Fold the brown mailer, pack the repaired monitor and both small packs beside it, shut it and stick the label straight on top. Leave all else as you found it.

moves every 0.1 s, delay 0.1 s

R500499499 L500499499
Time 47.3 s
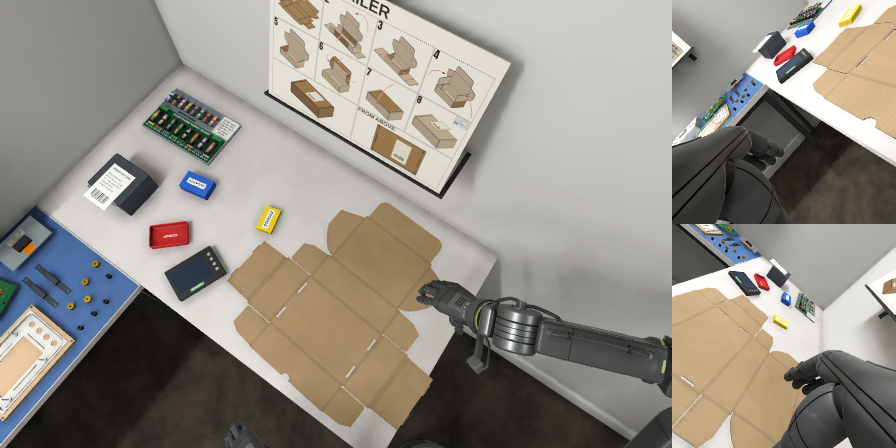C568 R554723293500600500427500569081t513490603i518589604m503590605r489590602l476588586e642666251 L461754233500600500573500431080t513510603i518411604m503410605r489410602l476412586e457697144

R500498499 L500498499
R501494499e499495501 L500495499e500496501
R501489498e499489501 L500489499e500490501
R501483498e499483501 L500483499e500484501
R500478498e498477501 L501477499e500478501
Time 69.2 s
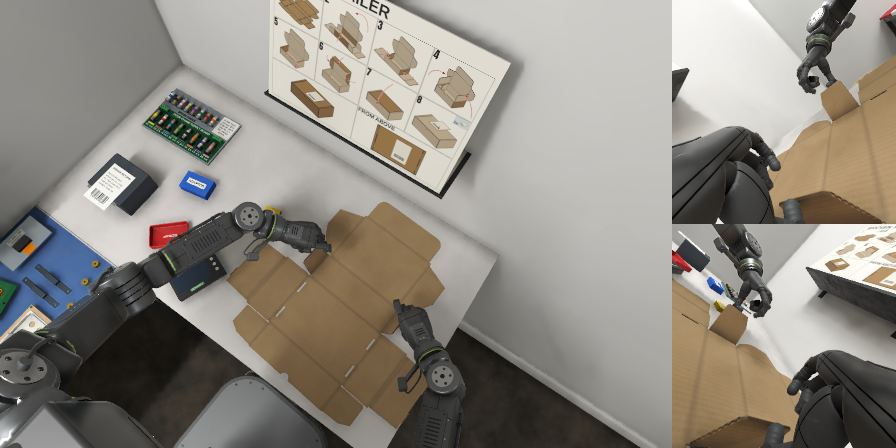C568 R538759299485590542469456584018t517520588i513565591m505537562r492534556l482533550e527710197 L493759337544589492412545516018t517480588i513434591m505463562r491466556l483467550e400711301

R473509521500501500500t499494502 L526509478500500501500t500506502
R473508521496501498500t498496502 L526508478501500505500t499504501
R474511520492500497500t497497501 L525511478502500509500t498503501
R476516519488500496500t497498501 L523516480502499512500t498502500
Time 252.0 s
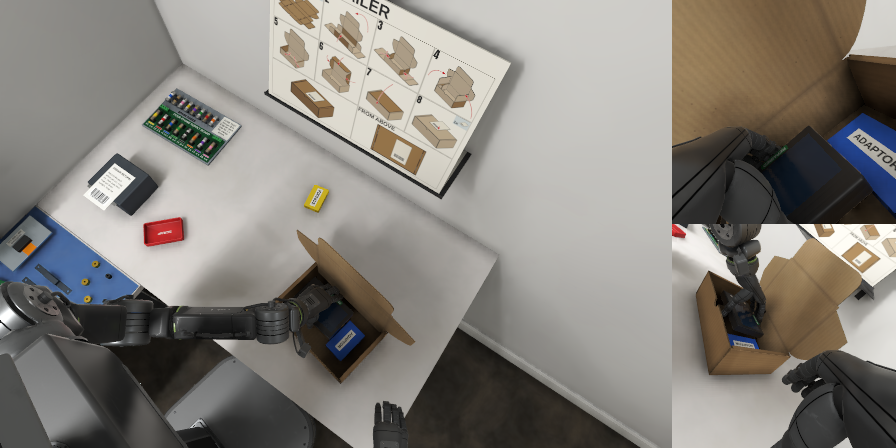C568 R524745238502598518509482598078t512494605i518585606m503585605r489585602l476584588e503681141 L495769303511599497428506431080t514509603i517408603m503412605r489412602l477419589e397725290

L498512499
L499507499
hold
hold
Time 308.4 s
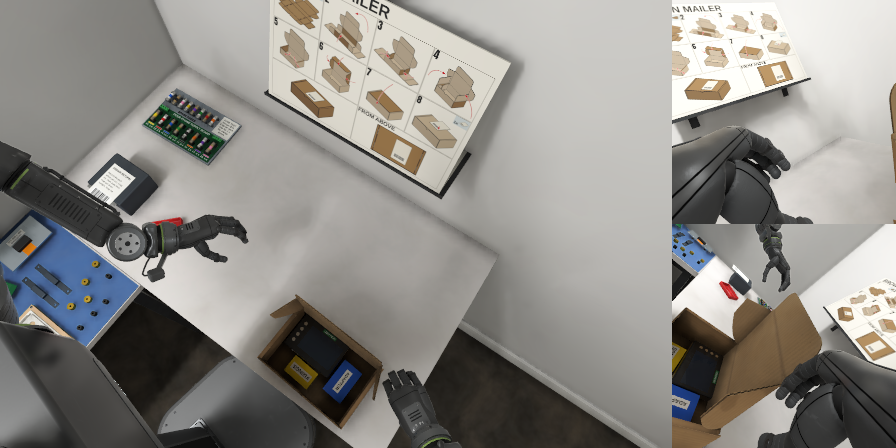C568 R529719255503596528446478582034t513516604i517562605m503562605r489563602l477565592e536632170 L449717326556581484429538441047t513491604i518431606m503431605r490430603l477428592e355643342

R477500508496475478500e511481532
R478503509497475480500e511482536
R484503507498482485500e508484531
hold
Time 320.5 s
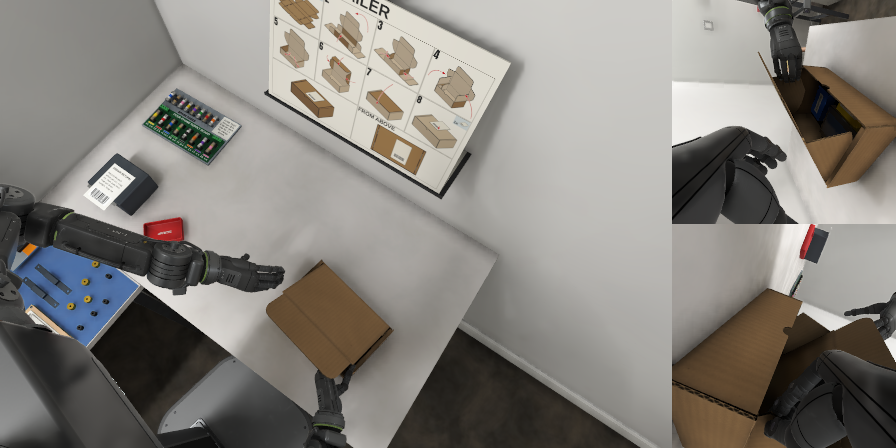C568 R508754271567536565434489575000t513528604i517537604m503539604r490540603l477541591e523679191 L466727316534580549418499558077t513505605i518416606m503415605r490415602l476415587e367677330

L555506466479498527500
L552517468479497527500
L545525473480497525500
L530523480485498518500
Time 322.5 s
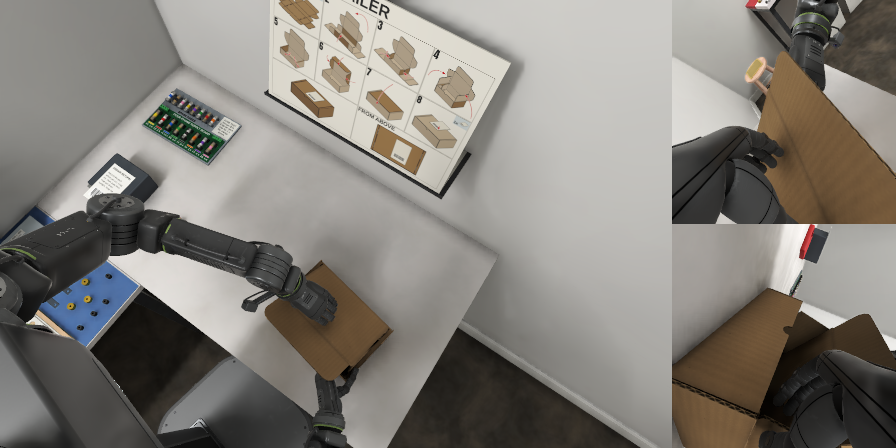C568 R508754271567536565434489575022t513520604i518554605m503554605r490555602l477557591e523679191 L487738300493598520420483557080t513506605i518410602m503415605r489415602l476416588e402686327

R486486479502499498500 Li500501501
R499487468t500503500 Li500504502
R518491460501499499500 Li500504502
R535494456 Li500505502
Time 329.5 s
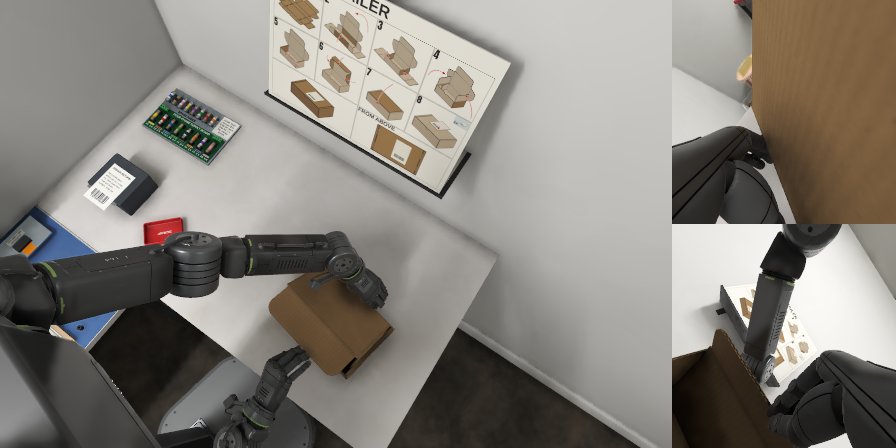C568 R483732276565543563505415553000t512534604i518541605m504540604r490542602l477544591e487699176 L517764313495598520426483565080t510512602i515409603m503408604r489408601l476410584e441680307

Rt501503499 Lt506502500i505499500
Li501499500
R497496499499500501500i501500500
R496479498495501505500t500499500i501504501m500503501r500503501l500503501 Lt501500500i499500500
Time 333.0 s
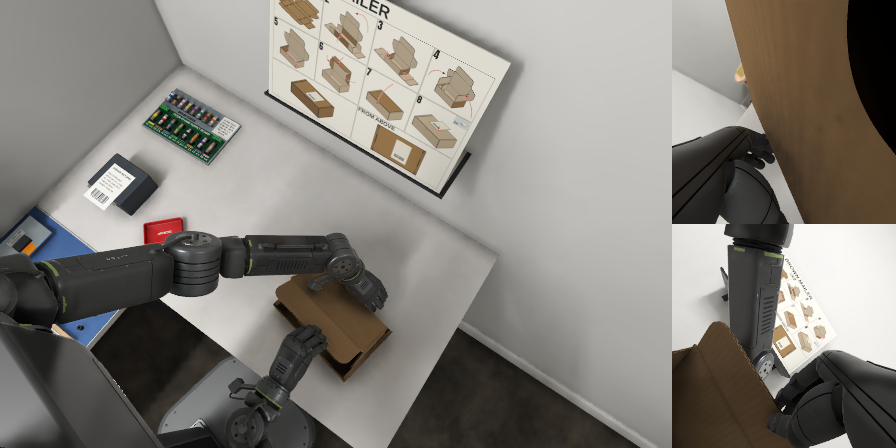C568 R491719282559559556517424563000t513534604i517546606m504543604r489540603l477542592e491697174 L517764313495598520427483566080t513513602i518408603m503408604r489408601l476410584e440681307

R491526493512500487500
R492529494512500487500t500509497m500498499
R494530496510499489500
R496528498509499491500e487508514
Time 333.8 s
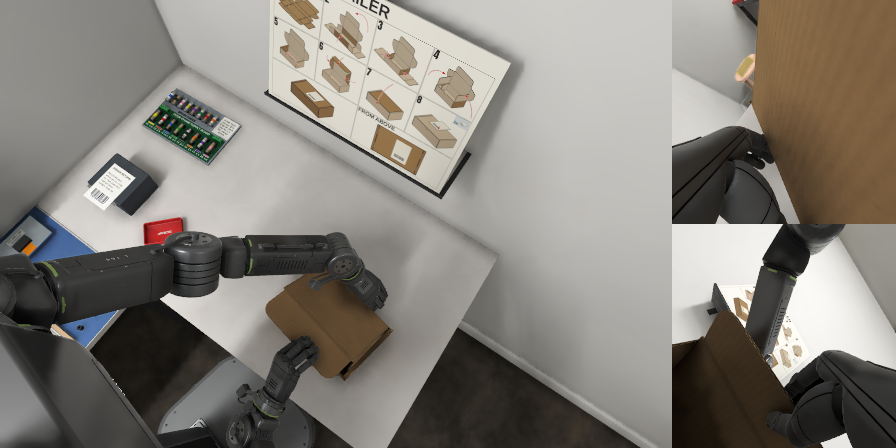C568 R487733279568534565500412547000t514535603i517547606m503543604r489540603l477542592e484701180 L517764313495598520427483566080t512513602i517408603m503408604r489408601l476410584e441681307

Lt502501500
R502501502
Rt498506497i500493497
R501500501t499502499i500497499m500499500 Li502499500
R500499500t500499500i500501500m500501500r500501500l500501500 Lt503499500
Rt500499500i500501500m500502500r500502500l500502500
Rt500498500i500502500m500502500r500503500l500503500
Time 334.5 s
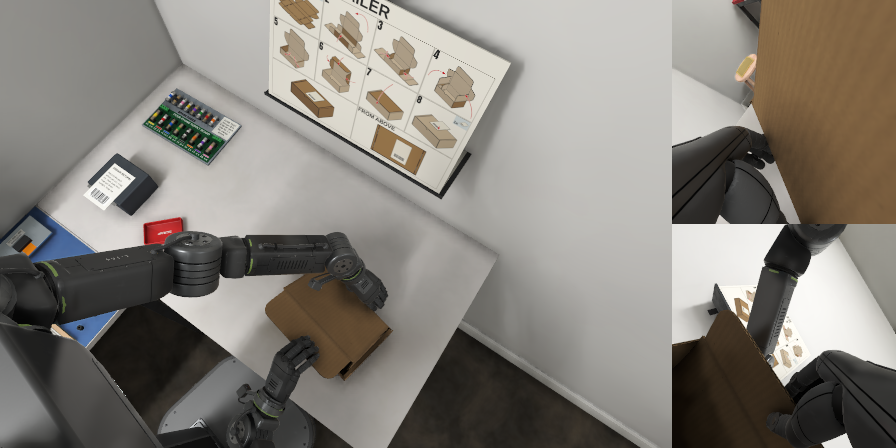C568 R487733280568534565500412547000t514533604i517548606m503544604r489541603l477542592e484701180 L517764313495598520427483566080t513513602i518408603m503408604r489408601l476410584e441681307

R499499499t500498500i500502500m500503500r500503500l500503500
Rt500494500i500506499m500507500r500507500l500505500
Rt499488501i500512499m500512501r500517500l500517500 Li500501500
Rm500512501r500517500 Lt499500500
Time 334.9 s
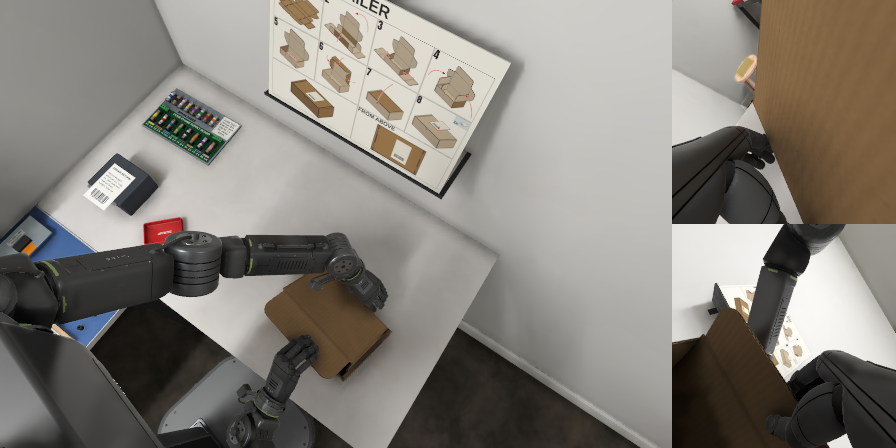C568 R487733279568534565500412547009t514530604i517553605m503549604r489546602l477547592e484701179 L517764313495598520427483566080t514513602i519408603m503408604r489408601l476410584e441681307

Rt499492501i501506500r500511500l499511500 Li499500500
Ri501500500l500505500
Li499500500
R500499501501501501500t500498500i500499500m500502500r500501500l500502500
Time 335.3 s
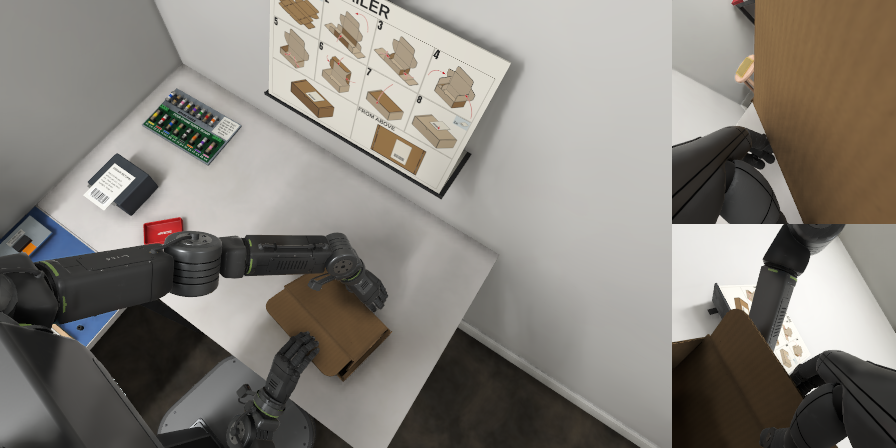C568 R487733279568534565500412547028t513520605i518561605m503559605r489560603l477562592e484701179 L517764313495598520427483566080t513513602i518408603m503408604r489408601l476410584e441681307

R504495511502502505500t500494500i500504500m500505500r500505500l500505500
R509491521503504510500t500498499i500502500m500502500r500502500l500502500
R514492524503505514500t500493500i500506500m500506500r500506500l500506500
R515496522503505515500t500498500i500501500m500502500r500502500l500502500
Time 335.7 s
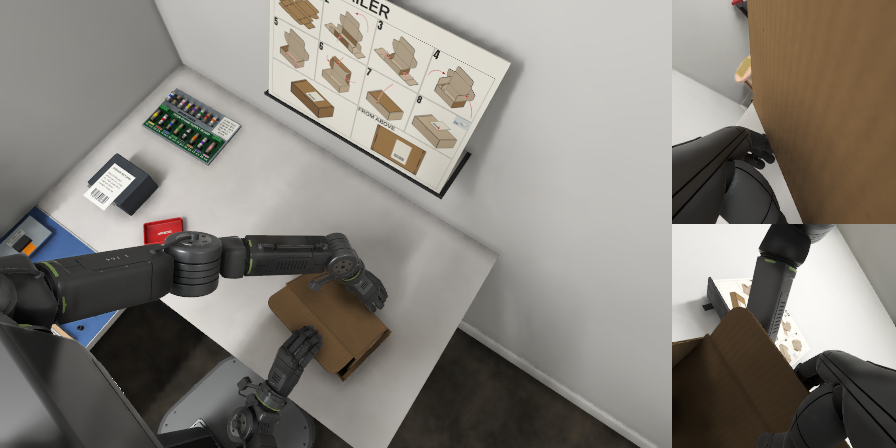C568 R490731284567539563509411545035t513516604i518564605m503563605r489563603l477565592e484702182 L517764313495598520427483566080t513513602i518409603m503408604r489408601l476410584e441681307

R514501516504505512500t500493500i500506500m500507500r500507500l500507499
R510504511504504508500t500498500i500501500m500502500r500502500l500502500
R507506506504502503500t500493500i500507500m500507500r500507500l500506500
R504507504504501500500t500498500i500502500m500501500r500502500l500501500
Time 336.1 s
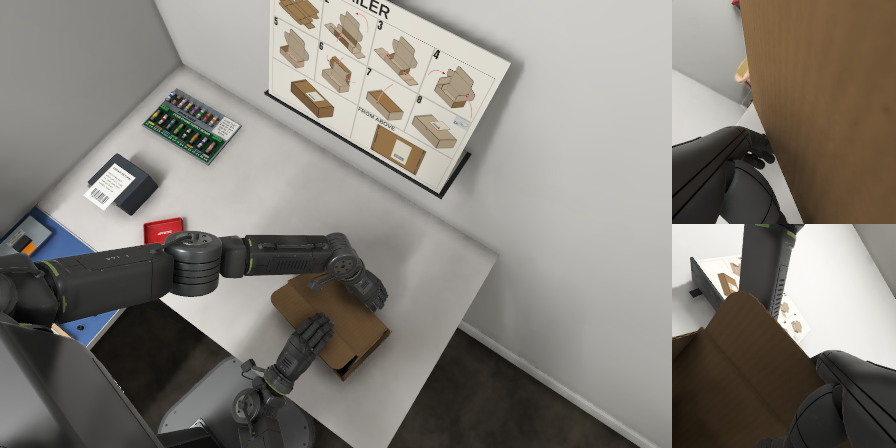C568 R494732289566543562521411540045t513511605i518568605m503569605r489569603l477571592e483703186 L517764313495598520427483566080t513513602i518409603m503408604r489408601l476410584e441681307

R504508504504500497500t500493500i500508500m500506500r500507499l500505499
R504509505504500496500t500489500i500513500m500510500r500510499l500505498e495503511 Lt500501500
R504507504t500488500i499514499m500512500r500511500l500509497 Lt500501500
Ri499512499m500508500l501508497 Li502500500
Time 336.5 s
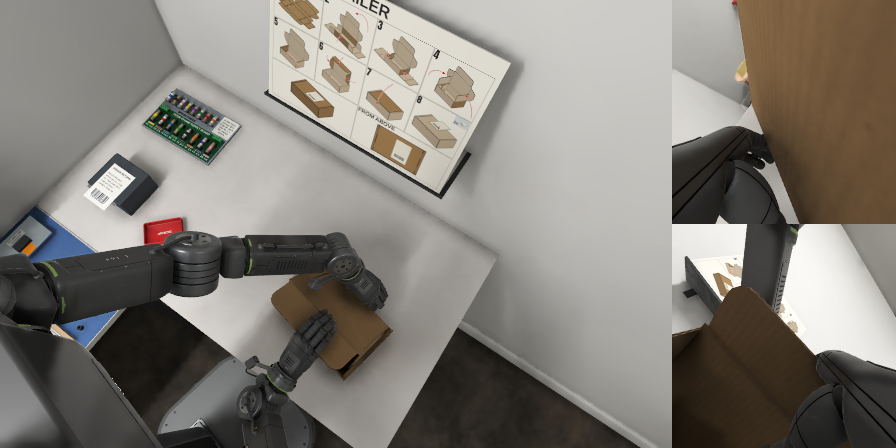C568 R495734290567538564518408536068t513500605i518582605m503579605r489579602l477578590e482703189 L517764313495598520427483566080t511513602i516408603m503408604r489408601l476410584e441681307

R503503502i499507499 Lt502500500
Ri500504499l500505498
Rl499504498 Lt503500500i503500500
Ri501498500 Lt504501500
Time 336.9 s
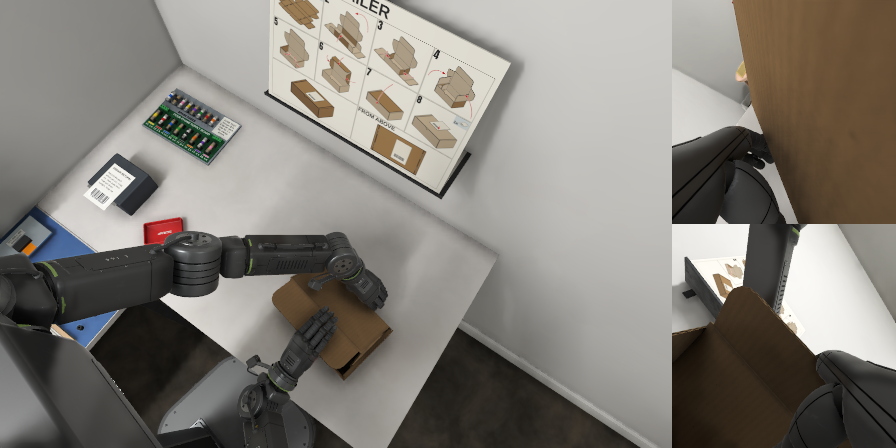C568 R495734290567538564517408536077t513496605i517588604m503582605r489582602l477585588e481704190 L517764313495598520427483566080t511513602i516409603m503408604r489408601l476410584e441681307

Ri501497500l499502499 Li504500500
R502502501t500495499i501502500m500506500r500506500l500504497
R501504501501501499500t500493499i500503500m500508500l500505497 Lt504501500i503499500
R500507501502502497500r500506500e492502508
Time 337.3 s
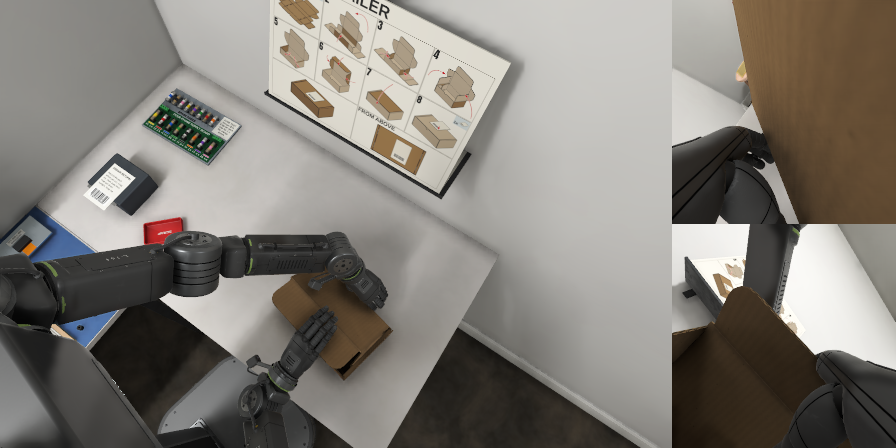C568 R495735290567537564517408535081t513492604i518590604m503587606r489587603l477588586e481704190 L517764313495598520426483566080t512513602i517409603m503408604r489408601l476410584e441680307

R501509502503501496500i500502499e490503511
R503511504503501496500i500502499e489503513 Lt504500501i503500501
R505511505503501496500l500499501e491503515 Lt505500501
R506511506503501496500i500502499l500497502e493503516
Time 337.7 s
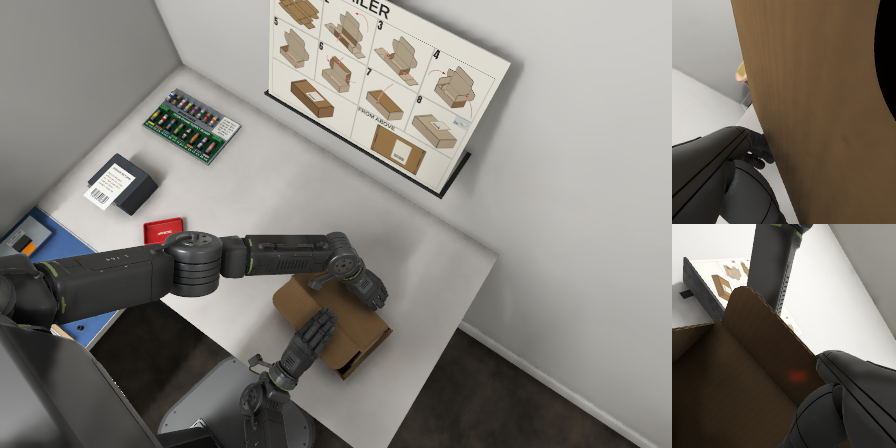C568 R496737291569532565514406532081t513489603i518589604m503590605r489590603l476591584e478705193 L517764313495598520427483566080t512515601i518407602m503408604r489408601l476410584e441680307

R505508505e495502513 Lt505498501
Lt505498501i502502501
Lt505497501
R502502502500500500500i500499500 Li501503501
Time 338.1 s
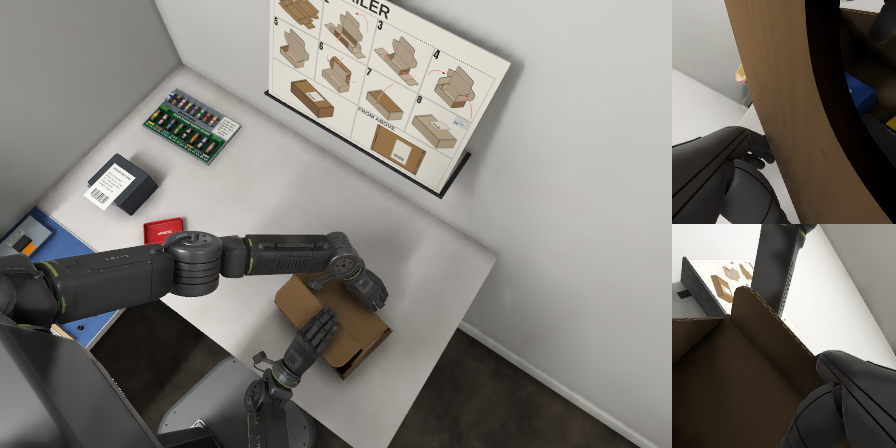C568 R497739291570529565512405530081t513489603i517592603m503590605r489590603l476588585e477705196 L517763313495598520427483566080t512514602i519407603m503408604r489408601l476410584e441680307

Ri500498501
hold
Ri501497501 Lt505499500
R500499500498501501500
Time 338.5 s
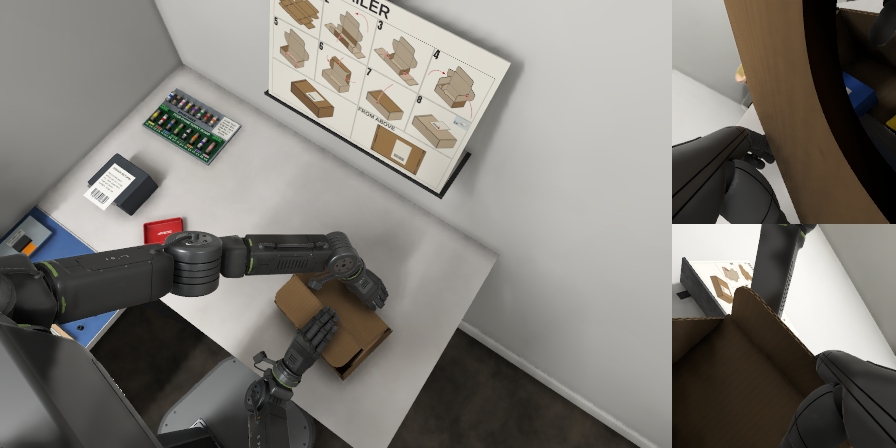C568 R497739292570529565512405529081t513489603i517592603m503590605r489590603l476588585e477705196 L517764313495598520427483566080t513512602i518410603m503408604r489408601l476410584e441680307

R498496498497501502500i501496502 Lt505500500i501500500
R495492496495501503500t500504501i501499501m500495500r500495500l500496502
R494488495494500504500 Lt504501500i501499500
R493482492492499504500t500509501m500495500r500495500l500493504
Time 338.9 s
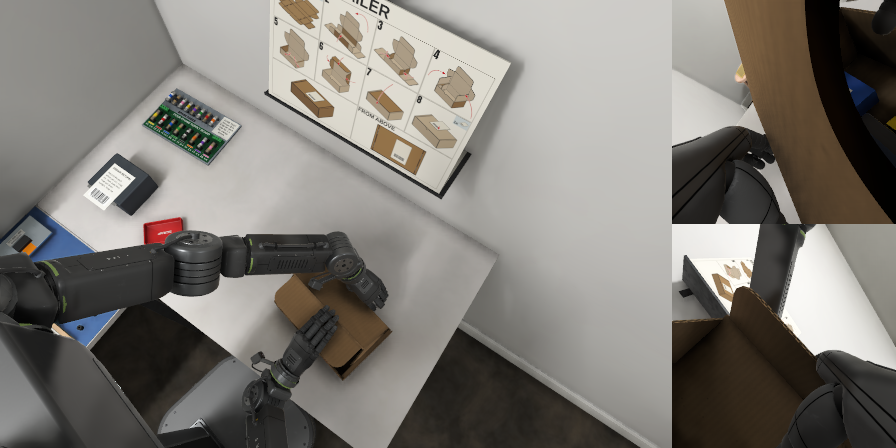C568 R496737291569534564515407533081t513492604i518590604m503586605r489586603l477585587e476705192 L517764313495598520427483566080t514512602i519409603m503408604r489408601l476410584e441681307

R492473490492498502500i500501500m500495500r500497499 Lt503501500i500499500
R489469486491498501500t500507500m500491500r500492500
R485468481490497500500t500506500m500495500r500496500l500497501 Lt501501500i499500500
R480472478489496500500t500510500m500492500r500492500l500493502 Lt499500500
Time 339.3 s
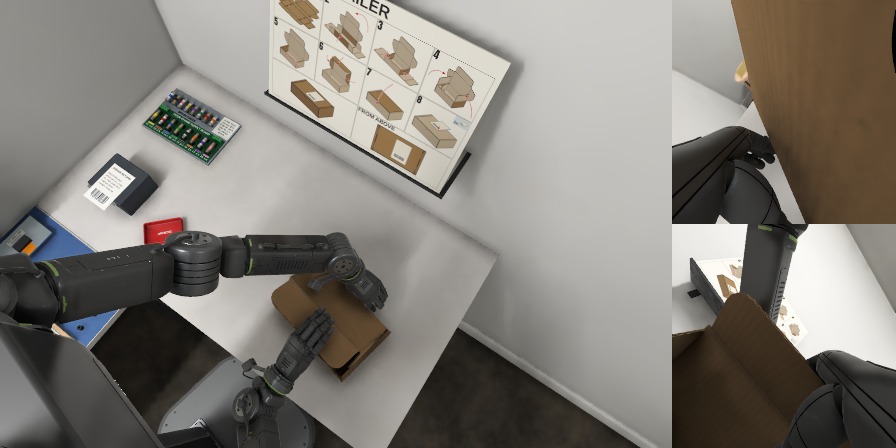C568 R493729287567542561517411543071t513501604i518591604m503578605r489579602l477580590e476703181 L517764313495598520427483566080t516514602i519408603m503408604r489408601l476410584e440681307

R477476475489496501500t500507500m500489500r500489500l500490502
R478480476489496500500t500510500m500488500r500489500l500488501 Lt498499500
R480485479489495500500t500512500m500488500r500488500l500486500
R485490485491496499500t500513500m500488500r500488500l500488500 Lt498500500
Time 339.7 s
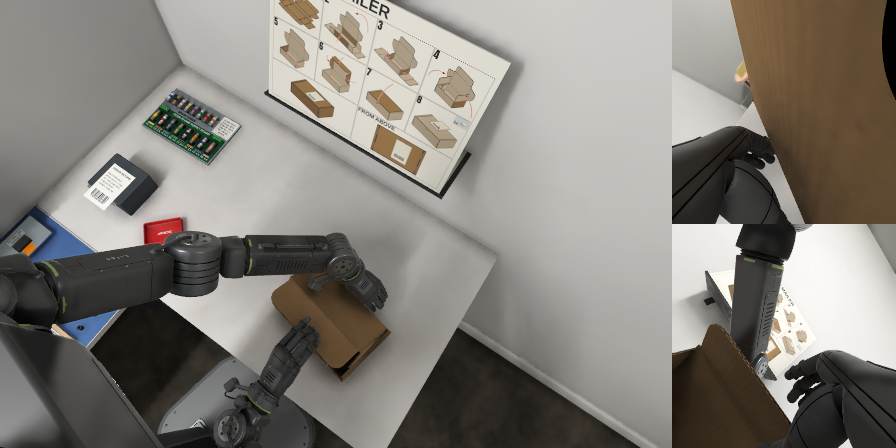C568 R486722279564551558515418555054t513512604i518591604m503566605r489567602l477566592e475699170 L517764313495598520427483566080t514513602i518408603m503408604r489408601l476410584e440681307

R490494492t500510500m500488500r500488500l500494500
Rt500508500m500495500r500494500l500495500
Rt500502500m500496500r500496500
Rt500502500
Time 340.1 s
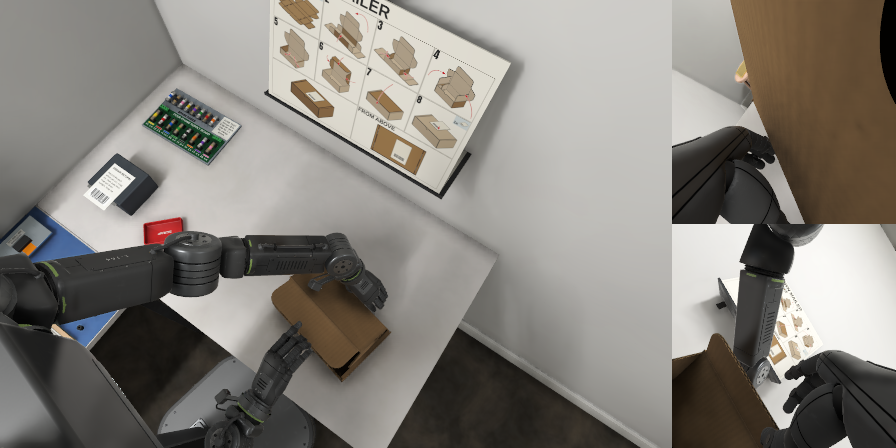C568 R483721277563553557514420559039t513522604i518591604m503556605r489556602l477557591e474698168 L517764313495598520427483566080t513513602i518408603m503408604r489408601l476410584e441681307

Rt500500499i499498501r500511500l500511500
Rt500505499i499495502m500498499r500511500
Rt500502500i500494502m500499500r500497499l500498500
Ri500490501r500494499l500495500
Rt500499501i500489500m500501500
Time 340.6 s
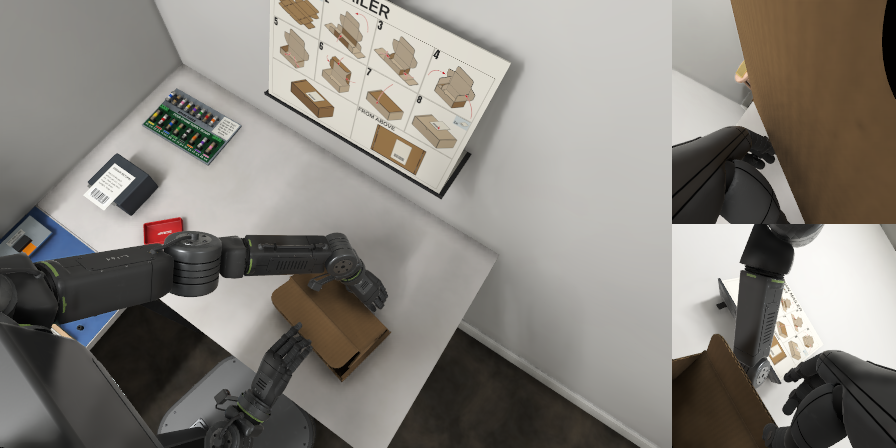C568 R483721277563553557514420559032t513525604i518585605m503554605r489561602l476563592e474698168 L517764313495598520427483566080t513513602i518408603m503408604r489408601l476410584e440681307

Ri500490500r500496500l501496500
R498498498t500502500i500497500m500495500r500496500l501495500
R495495495499499501500t500503500i500495500m500495500r500496500l500495500
R495495495t500504500m500495500r500495500l500495500
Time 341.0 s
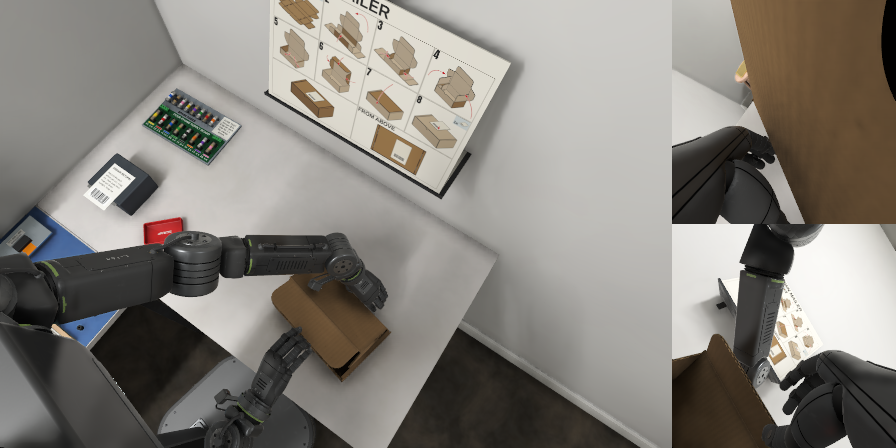C568 R483721277563553557514420559026t513525605i518575606m503552605r489555602l477557592e474698167 L517764313495598520427483566080t513513602i518408603m503408604r489408601l476410584e440681307

R497496497t500504500m500495500r500495500l500495500
R500499500t500504500i500496500m500495500r500495500l500494500
R502501502t500504500i500495500m500495500r500495500l500494500
R502502503t500504500m500495500r500495500l500494500
